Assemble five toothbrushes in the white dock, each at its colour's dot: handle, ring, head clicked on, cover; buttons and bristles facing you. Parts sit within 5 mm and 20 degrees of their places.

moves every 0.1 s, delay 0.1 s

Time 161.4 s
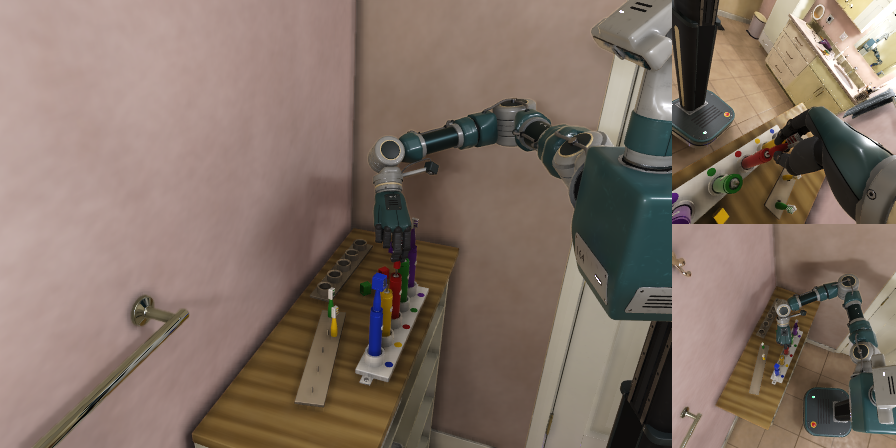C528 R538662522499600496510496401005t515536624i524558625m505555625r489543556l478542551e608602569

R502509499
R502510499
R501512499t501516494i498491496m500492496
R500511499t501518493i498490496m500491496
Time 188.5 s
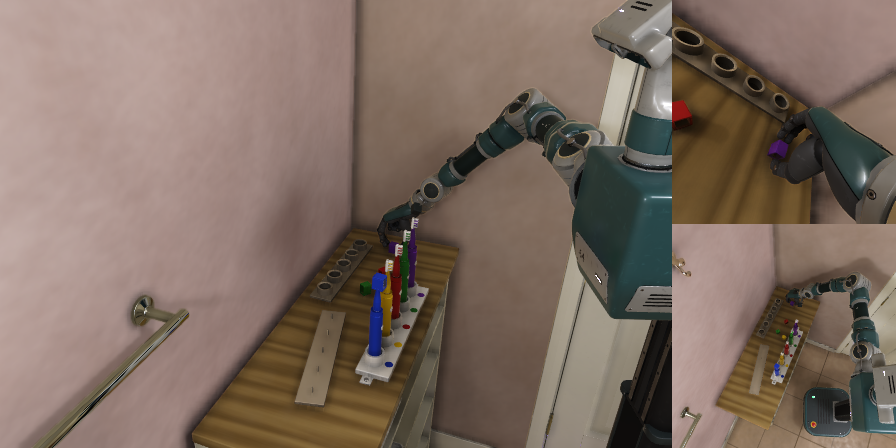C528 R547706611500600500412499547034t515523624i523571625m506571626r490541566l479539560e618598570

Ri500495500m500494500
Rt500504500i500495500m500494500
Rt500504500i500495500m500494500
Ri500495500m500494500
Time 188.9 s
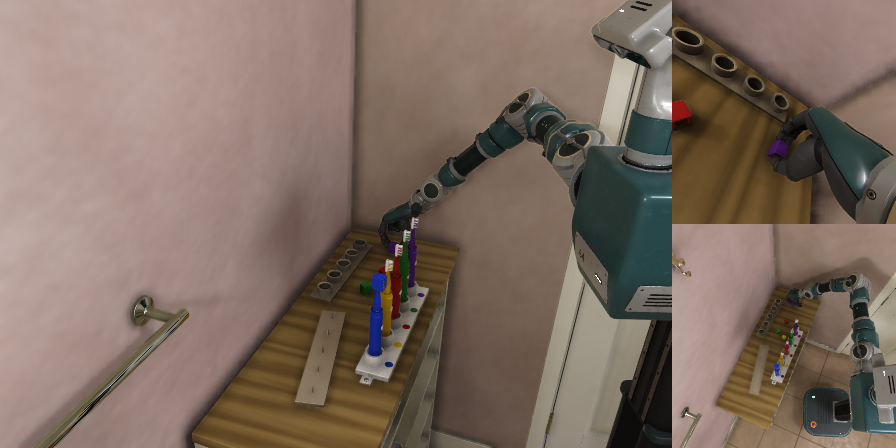C528 R547706611500600500412500547023t515527624i523566626m506565626r490541566l479539560e618598570

Rt500499500m500499500
Rt501509498i499496499m500496498r500500499l500500499
Rt502520494i499492497m500492496r500500497l501500497
Rt503527490i498489495m500488494
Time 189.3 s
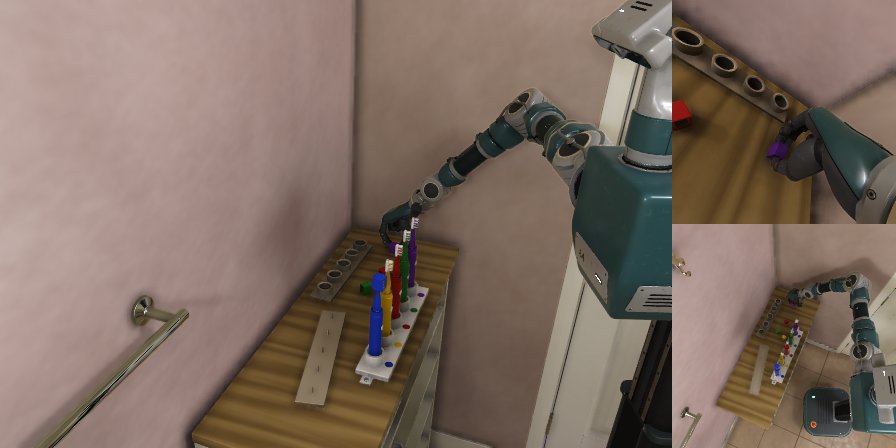C528 R547706611500600500412499547021t515527625i524563626m506562626r490541566l478539560e618598570

Rr500500497l501500497
R499492495t502525491i498487496m499487494r500500497l501500497
R499485494
R500473489500499500500r500500497l500500498
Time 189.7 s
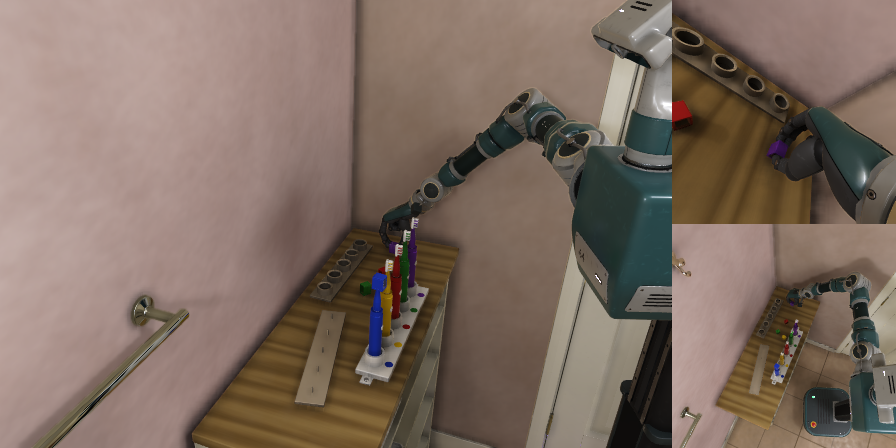C528 R547705611499600500412500547018t516530624i523563625m507562625r490540562l479539556e619598570

R501464482r499500497l500500498
R502456474500498500500
R502453467500498500500r500501497l500501498e528473494
R502452464500498500500
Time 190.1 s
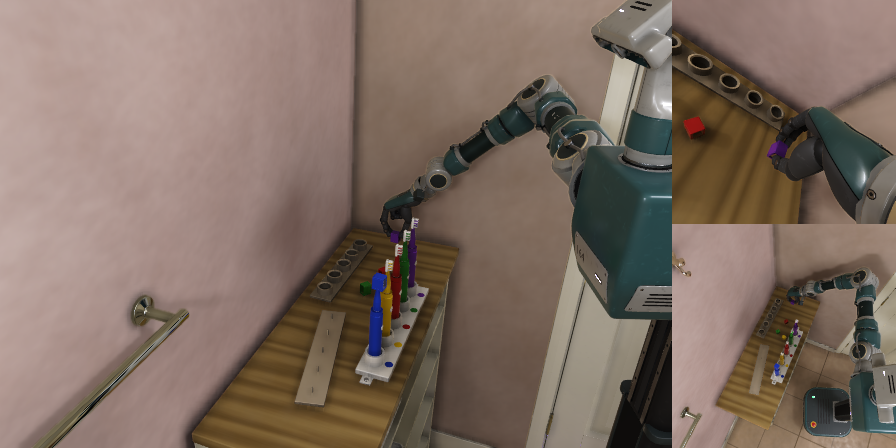C528 R548692606500600500411500545018t516529624i523563626m506562625r490540559l479539553e626589569

R502453464500498500500
R502453465499497500500r499501499l500501499
R502454465499497500500
R502454465499497500500
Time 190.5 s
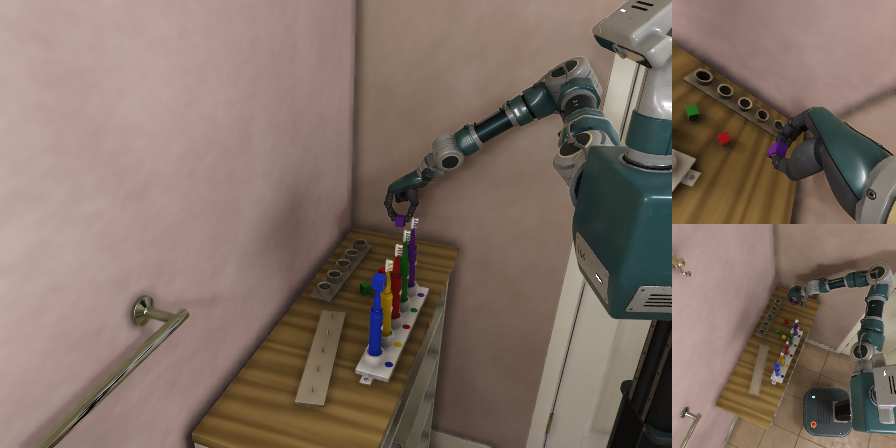C528 R549673593500600500410499543018t516529624i523563626m506562625r490541557l479541552e638579565

R502454465r500502499l500501499
R502454465500498499500e520486488
R502456463500497499500
R502463458500497500500
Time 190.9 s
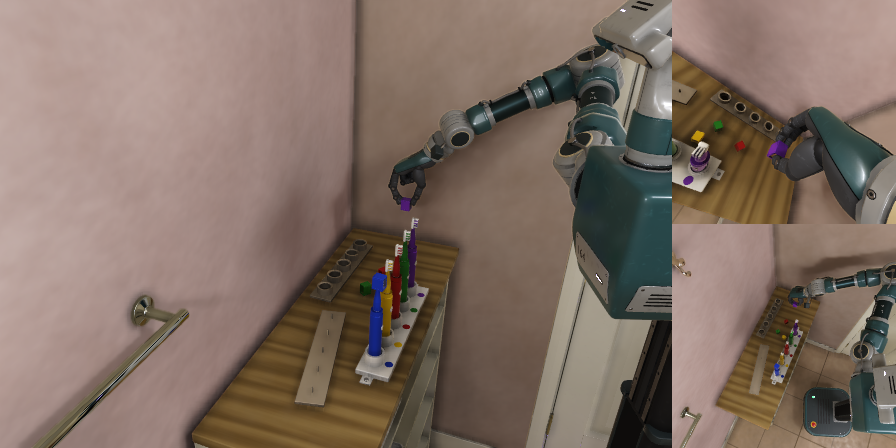C528 R550654579500600500408500540018t516529624i523563626m506562625r490543556l478542551e647571560

R503472453499497500500
R503488452
R502502455499498500500
R501512468
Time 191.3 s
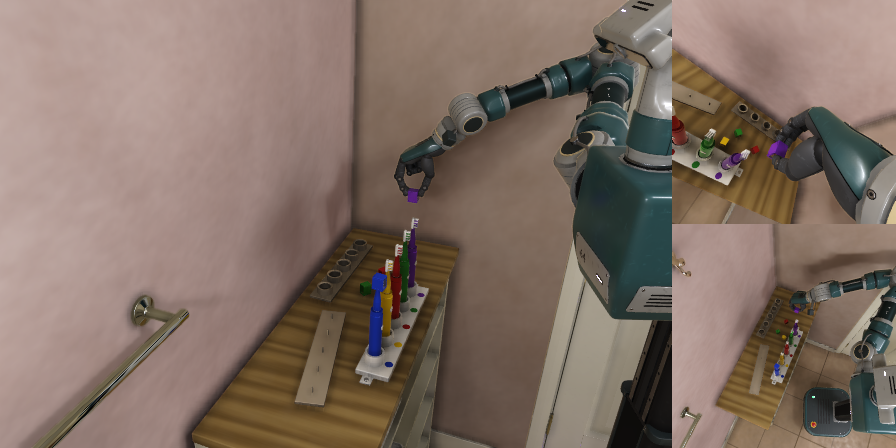C528 R551642564500600500407500536018t516529624i523563626m506562625r490543556l478542551e652567556

R500513482
R500509493500499500500
hold
hold
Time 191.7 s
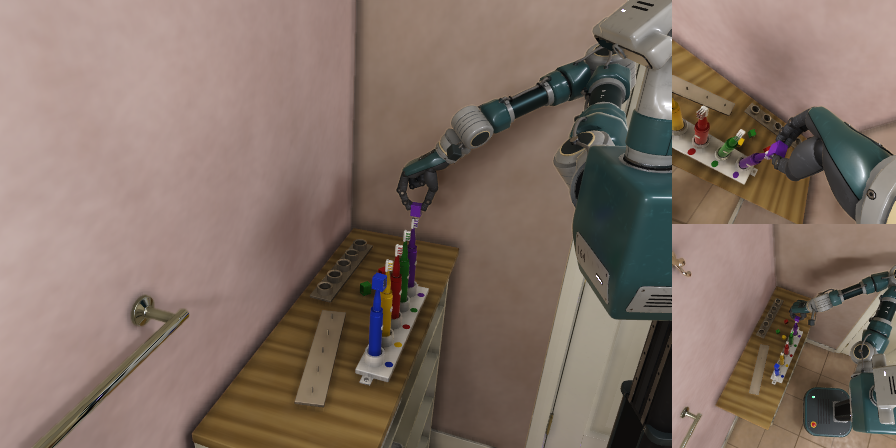C528 R551647553500600500406500535018t516529624i523563626m506562625r490543556l478542551e651568558

hold
R500501500500499500500
R500503501500498500500
R500503502500497500500
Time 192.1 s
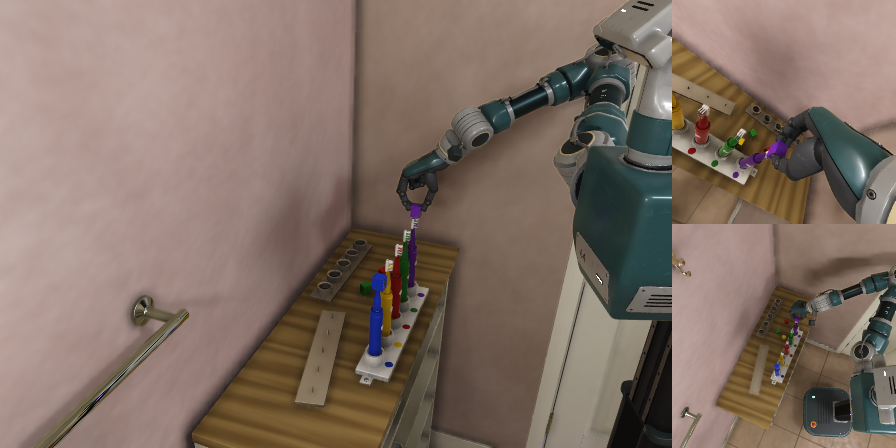C528 R551647553500600500406500534018t516529624i523563626m506562625r490543556l478542551e651568558

R500503502500497500500
R500505501
R500508499
R500510498
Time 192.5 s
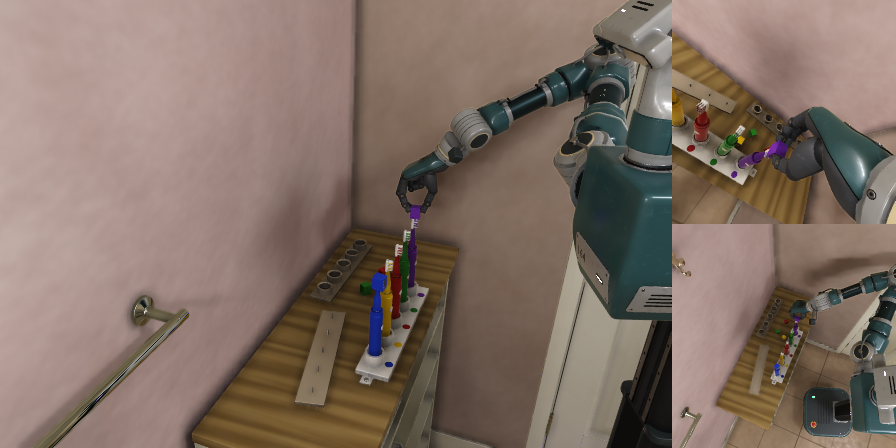C528 R551649554500600500405500531018t516529624i523563626m506562625r490543556l478542551e651568558

R500511498500501500500
R500513498
R500514499
R500513499500501500500
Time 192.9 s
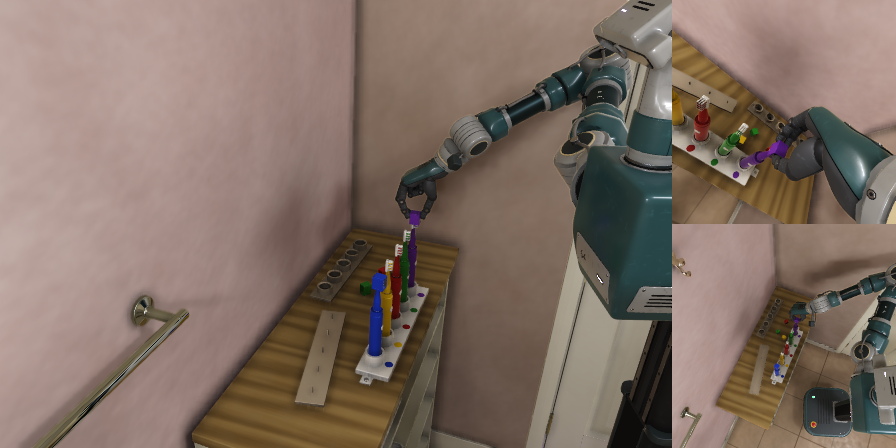C528 R551653554499600500405500531018t516529624i523563625m506562625r490543556l478542551e649570559

R500511499t501525492
R500508498
hold
hold
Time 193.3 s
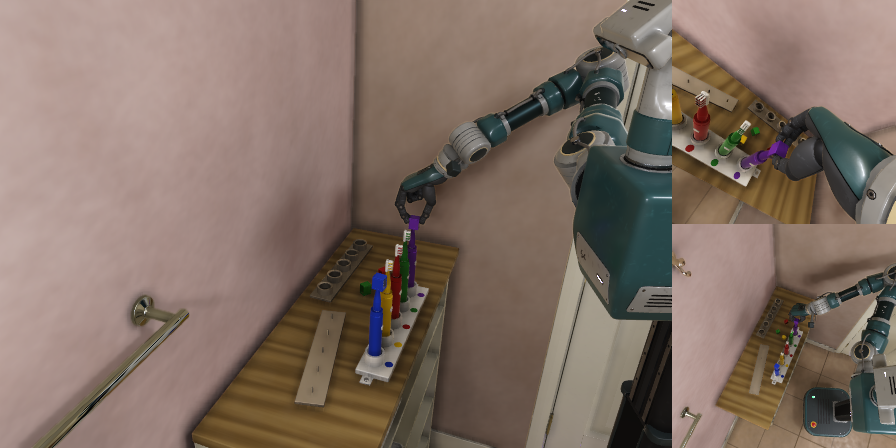C528 R551656554499600500405499532018t515529624i523562625m506562625r490543556l478542551e648572560

hold
R501502499t501519494i499491497m500491497
R501500498t500507498i500497499m500497499
Rt500499500i500501500m500501500
R500500498t500499500i500501500
